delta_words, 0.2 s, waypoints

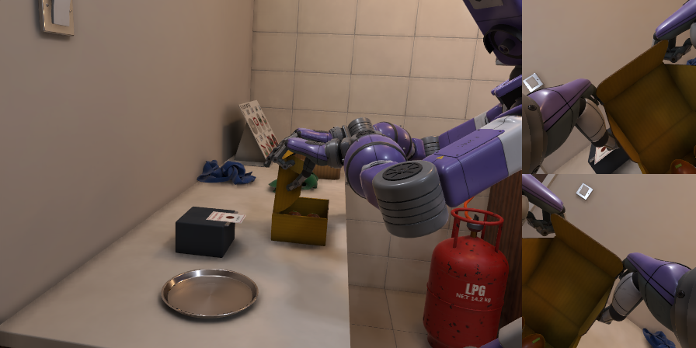R 82 230 1167, -64 76 -3, -76 -64 -4, 42, tips 15 7 124, 15 84 126, 6 43 74, -10 40 66. L 53 229 1008, -59 77 26, 70 64 -31, 42, tips 15 -6 124, 15 -83 126, 6 -43 74, -10 -40 66. Base. Camera 399, 1 22 97, 100 -5 0

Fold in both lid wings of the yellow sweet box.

R right 0 tipaway 0 close 2t501501501i500500500m500500500r500500500 L right 0 tipaway 0 close 3t501497501i500500500m500500500r500500501 B500500500
